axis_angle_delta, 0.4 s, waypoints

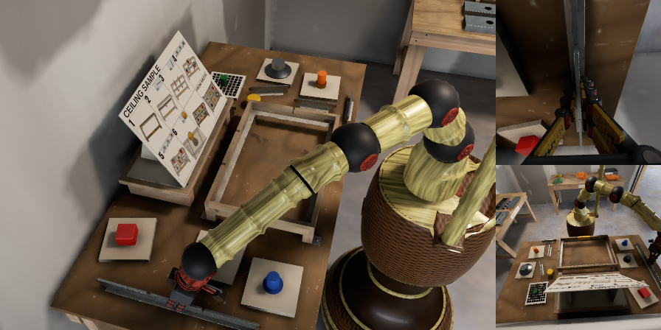R 637 554 853, 34 0 -94, -1 100 0, 5. Base. Camera 281 985 1978, 21 -63 -75, -96 -29 -2

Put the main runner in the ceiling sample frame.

position: -0.2 -0.7 5.7; rotation: -0.10 0.04 0.99 1.0; gripper: 0.0
base: 0.0 0.0 0.0
